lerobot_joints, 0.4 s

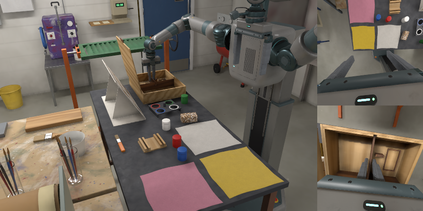R joints 69 99 -89 106 -93 71 -76, 358 -664 56, 0 -1 -100, -99 11 0, 18. L joints 170 46 -139 126 -41 82 -127, 370 272 441, 0 0 -100, 0 -100 0, 128. Torso joints 752. Base. Camera 1091 976 791, -38 -80 -47, -89 45 -4
{"right_j1.pos": 69.3, "right_j2.pos": 98.9, "right_j3.pos": -88.9, "right_j4.pos": 106.0, "right_j5.pos": -93.2, "right_j6.pos": 70.6, "right_j7.pos": -75.8, "right_grip.pos": 14, "left_j1.pos": 169.9, "left_j2.pos": 45.8, "left_j3.pos": -138.8, "left_j4.pos": 126.4, "left_j5.pos": -40.8, "left_j6.pos": 81.9, "left_j7.pos": -126.5, "left_grip.pos": 100, "t1.pos": 752.4, "forward.pos": 0.0, "left.pos": 0.0, "turn_left.pos": 0.0}

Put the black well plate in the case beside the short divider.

{"right_j1.pos": 71.2, "right_j2.pos": 100.5, "right_j3.pos": -83.5, "right_j4.pos": 108.7, "right_j5.pos": -91.4, "right_j6.pos": 77.6, "right_j7.pos": -73.9, "right_grip.pos": 17, "left_j1.pos": 169.9, "left_j2.pos": 45.8, "left_j3.pos": -138.8, "left_j4.pos": 126.5, "left_j5.pos": -40.8, "left_j6.pos": 81.9, "left_j7.pos": -126.5, "left_grip.pos": 100, "t1.pos": 752.4, "forward.pos": -0.1, "left.pos": 0.1, "turn_left.pos": 0.0}
